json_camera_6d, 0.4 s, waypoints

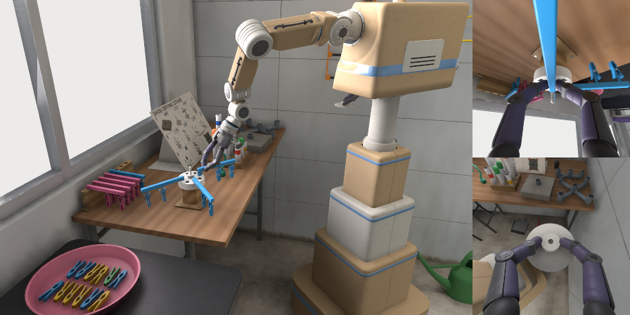R 534 -274 1733, -74 54 41, 22 -37 90, 26, tips 0 -23 146, 0 20 147. L -110 32 1273, -52 84 11, 48 40 -78, 5, tips 0 12 145, 0 -9 146. Base. Camera 648, -1 -92 -38
{"right": {"position": [0.534, -0.274, 1.733], "rotation": [-0.638, -0.754, -0.154, 0.223, -0.372, 0.901], "gripper": 0.026, "thumb": [0.000, -0.023, 0.146], "index": [0.000, 0.020, 0.147]}, "left": {"position": [-0.110, 0.032, 1.273], "rotation": [0.706, 0.355, 0.613, 0.478, 0.401, -0.782], "gripper": 0.005, "thumb": [0.000, 0.012, 0.145], "index": [0.000, -0.009, 0.146]}, "base": [0.000, 0.000, 0.000]}

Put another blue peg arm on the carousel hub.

{"right": {"position": [0.534, -0.274, 1.733], "rotation": [-0.637, -0.755, -0.154, 0.223, -0.372, 0.901], "gripper": 0.012, "thumb": [0.000, -0.016, 0.144], "index": [0.000, 0.010, 0.143]}, "left": {"position": [-0.110, 0.035, 1.275], "rotation": [0.706, 0.354, 0.613, 0.477, 0.401, -0.782], "gripper": 0.000, "thumb": [0.000, -0.020, 0.125], "index": [0.000, 0.035, 0.110]}, "base": [0.000, 0.000, 0.000]}
